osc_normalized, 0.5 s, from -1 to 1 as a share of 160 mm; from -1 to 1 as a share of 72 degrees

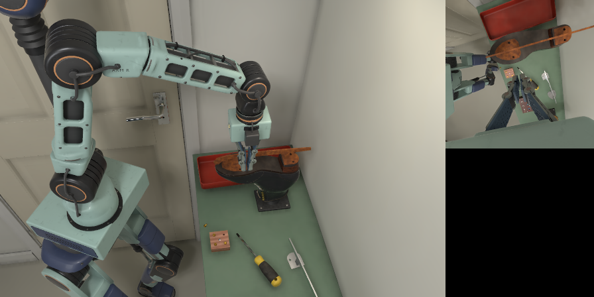R 390 219 1105, 1 0 -100, 89 46 1, 5. Base. Camera 542 -382 1891, -22 61 -76, 94 34 0

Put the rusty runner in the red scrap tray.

[-0.004, -0.001, -0.001, 0.003, 0.002, 0.000, 0.89, 0.000, 0.000, 0.000]
